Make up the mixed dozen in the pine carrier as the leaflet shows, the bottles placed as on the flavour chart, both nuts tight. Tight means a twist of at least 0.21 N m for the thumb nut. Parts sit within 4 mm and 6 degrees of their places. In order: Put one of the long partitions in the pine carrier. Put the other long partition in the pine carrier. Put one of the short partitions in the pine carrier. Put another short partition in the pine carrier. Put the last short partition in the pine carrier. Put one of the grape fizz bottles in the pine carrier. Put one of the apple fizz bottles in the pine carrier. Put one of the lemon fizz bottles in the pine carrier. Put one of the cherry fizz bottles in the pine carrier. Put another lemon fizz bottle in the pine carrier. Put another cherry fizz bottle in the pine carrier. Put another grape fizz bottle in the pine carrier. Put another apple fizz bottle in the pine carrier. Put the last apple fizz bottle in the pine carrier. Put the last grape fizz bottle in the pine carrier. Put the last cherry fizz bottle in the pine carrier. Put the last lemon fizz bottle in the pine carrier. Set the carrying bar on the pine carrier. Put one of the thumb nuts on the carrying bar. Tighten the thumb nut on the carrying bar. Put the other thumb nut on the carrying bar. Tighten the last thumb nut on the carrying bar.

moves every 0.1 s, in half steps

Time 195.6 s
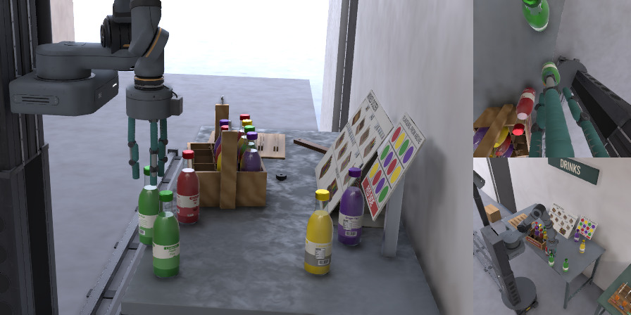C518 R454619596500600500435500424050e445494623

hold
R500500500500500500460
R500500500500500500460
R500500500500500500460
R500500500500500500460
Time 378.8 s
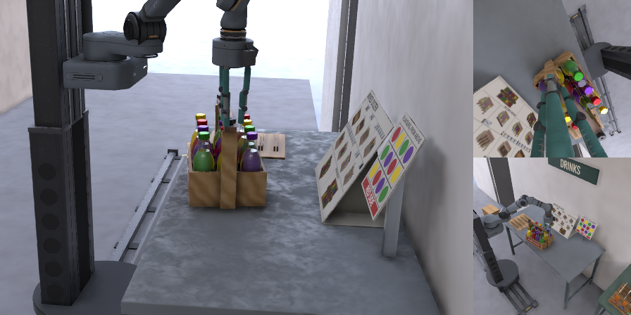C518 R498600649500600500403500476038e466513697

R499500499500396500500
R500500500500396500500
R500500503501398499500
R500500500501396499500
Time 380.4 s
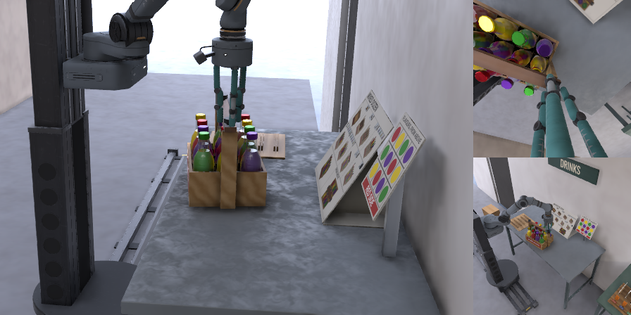C518 R498600649500600500595500467038e461510693

R500500500500502500488
hold
hold
hold
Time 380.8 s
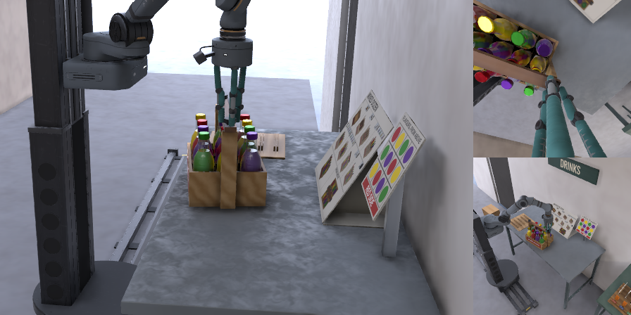C518 R498600649500600500594500467030e461510692

hold
R501500501500516500494
R501500501500542500500
R501500501500568500500
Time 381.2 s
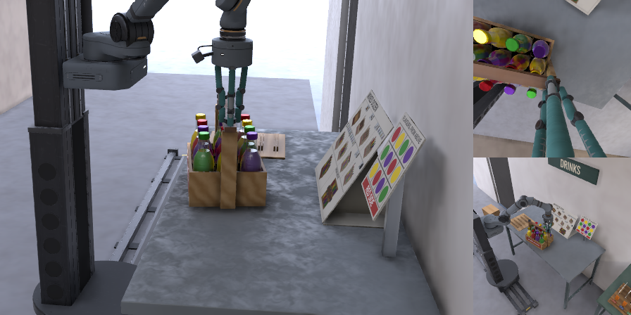C518 R498600649500600500588500453029e461510693

R501500501500586500500
R501500501500598500500
R501500501500602500500
R501500501500604500500
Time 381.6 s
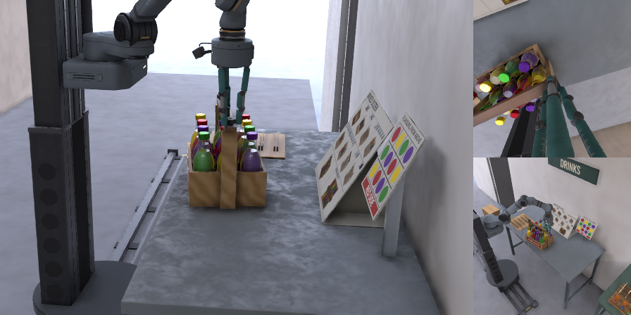C518 R497600649500600500526500403029e462510694

R501500501500604500500
R501500501500604500500e514508511
R501500501500604500500
R503500500499604501500
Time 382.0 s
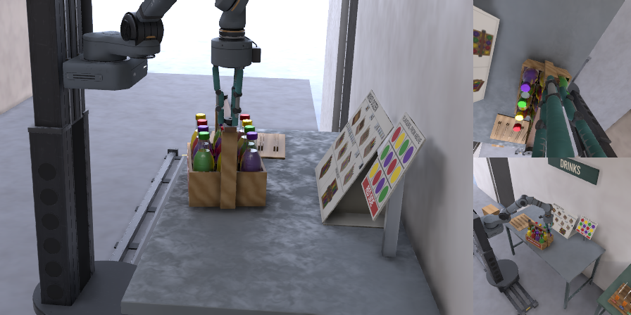C518 R497600649500600500448500414029e464511696

R503500500501602501500
R503500500500602500500
R503500500500604500500
R501500499500604500500
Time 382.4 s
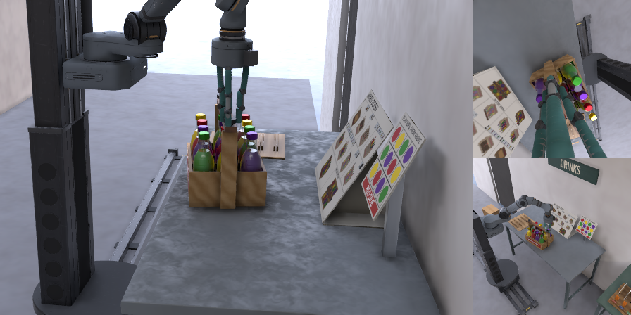C518 R497600649500600500403500477029e466513697

R501500499499602501500
R501500499499602501500
R501500499500604500500
R501500499500604500500
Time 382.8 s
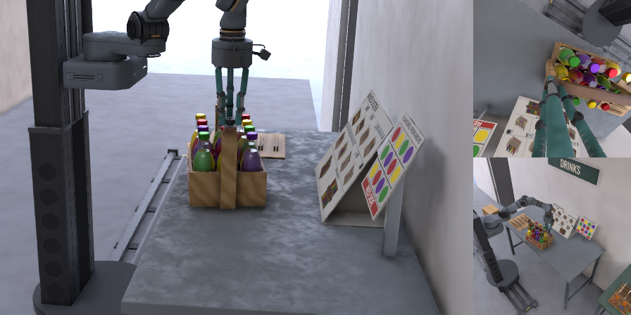C518 R498600649500600500415500553029e467515698

R501500499499604501500
R500500500499604501500
R500500500499604501500
R500500500499604501500
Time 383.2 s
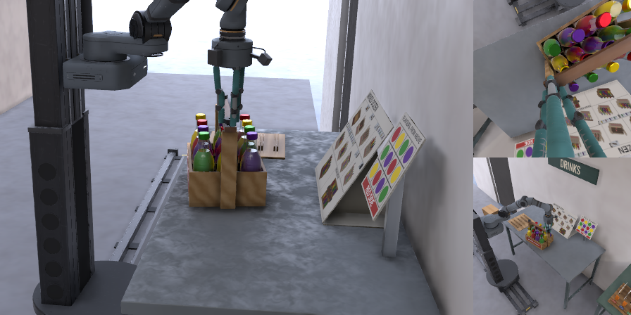C518 R498600649500600500479500598029e468517700

R500500500499604501500
R500500500499602501500
R500500500501600501500
R500500500501590501500
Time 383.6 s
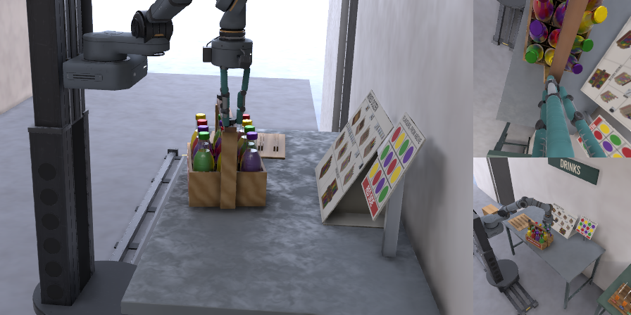C518 R498600649501600500553500585029e468520700

R500500500500574503500
R501500501499548501500
R501500501500520500500
hold
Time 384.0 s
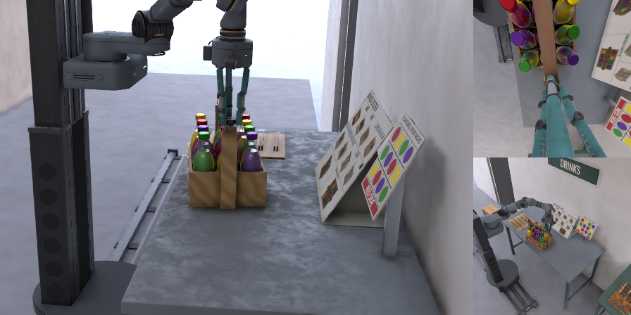C518 R498600649500600500576500565029e469521701

hold
R501500501500500500514
R501500501500500500508
hold
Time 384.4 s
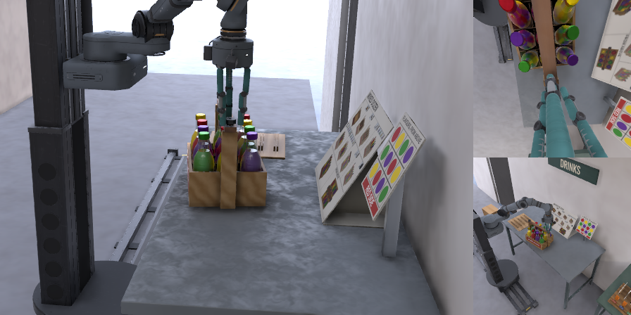C518 R498600649500600500576500565038e469521701

hold
R499500499500492500500
R499500499500470500500
R500500500500444500500
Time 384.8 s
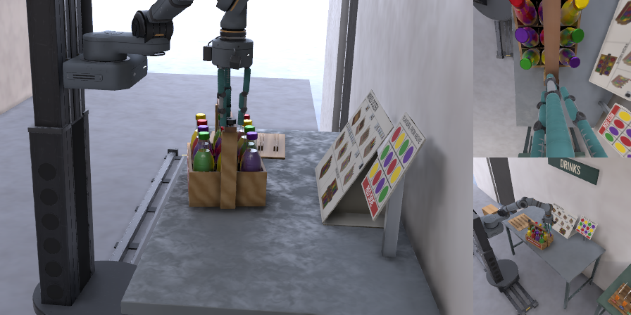C518 R498600649500600500564500577038e469521701

R500500500500422500500
R499500499501408499500
R500500500501400499500
R499500499500396500500
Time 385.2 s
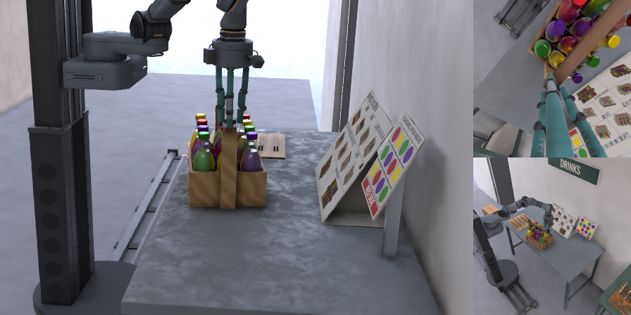C518 R498600649500600500498500600038e468518700

R500500500500396500500
R500500500501396499500
R500500500501396499500
R500500500499398499500
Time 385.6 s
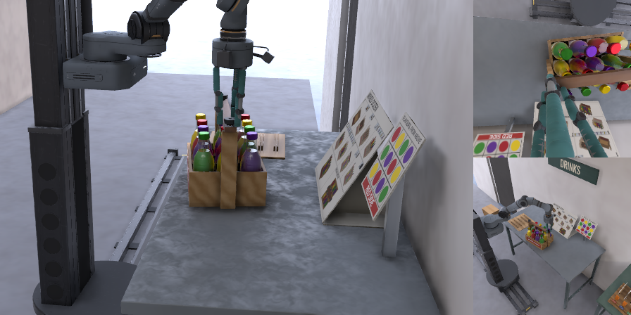C518 R498600649500600500434500575038e467516699

R500500500499396499500
R500498500501396499500
R500500500503396500500
R499502499500398500500
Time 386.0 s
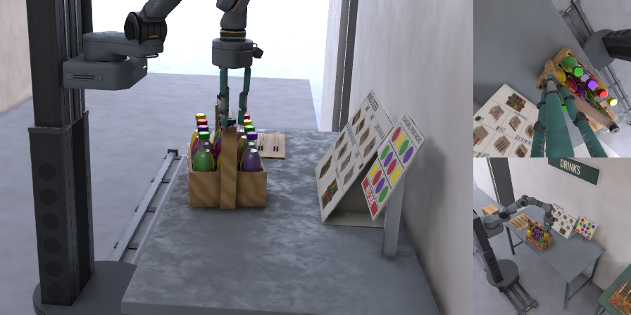C518 R498600649500600500400500505038e466513697

R500500500500396500500
R500498503501396499500
R500500500501396499500
R499500499500396500500
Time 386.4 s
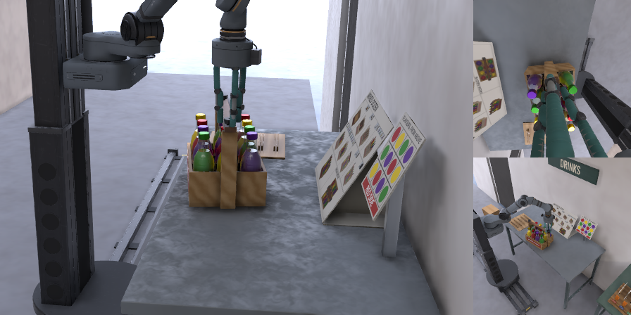C518 R498600649500600500427500432038e465512696

R500500500500396500500
R500500500501398499500
R500500500501398499500
R499500499500396500500
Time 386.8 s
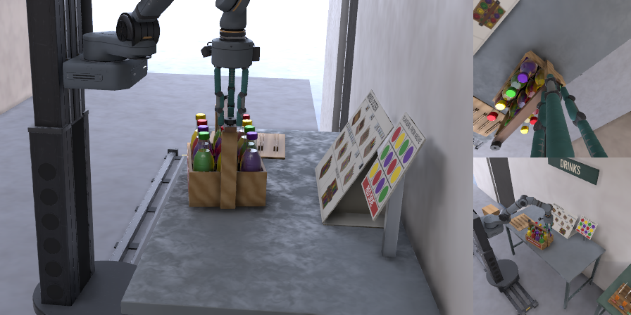C518 R498600649500600500497500400038e463511695

R500500500500396500500
R500500500500398500500
R500500500500398500500
R500500500501402499500
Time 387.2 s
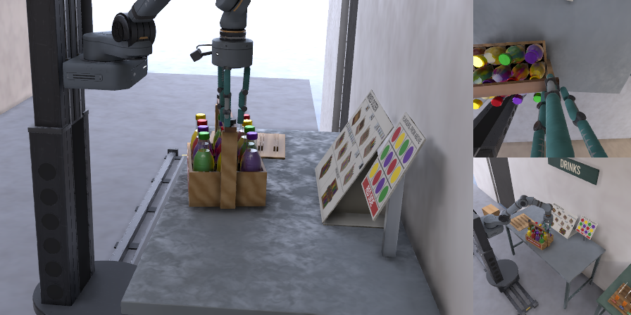C518 R498600649500600499576500435038e462510693

R499500501501418499500
R500500500500438500500
R500500500500466500500
hold
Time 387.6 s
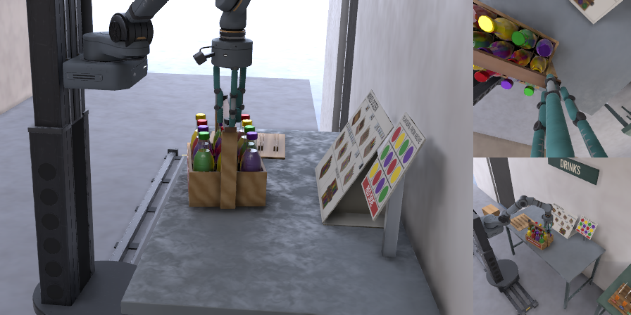C518 R497600649500600500595500468038e461510692

hold
R501500501500502500488
hold
R500500500
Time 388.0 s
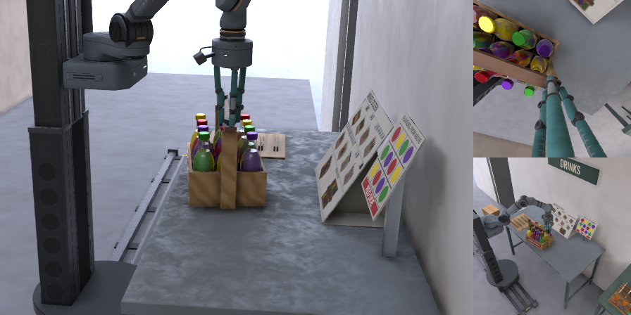C518 R498600649500600500595500467031e461510693

hold
hold
R500500500500516500500
R500500500500542500494
